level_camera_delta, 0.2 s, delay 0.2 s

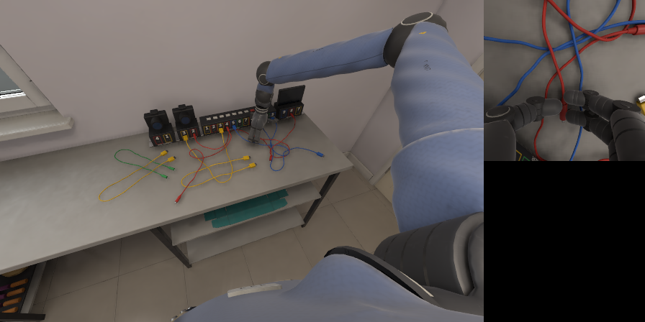R 75 689 757, -8 100 1, -36 -2 -93, 3, tips 0 -15 159, 15 8 161, -15 13 160. Base. Head -19 49. Camera 707, 0 76 65, 100 0 0

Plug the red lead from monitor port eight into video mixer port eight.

R504473505503515500497t500506496i500493496m500495497 B500500500
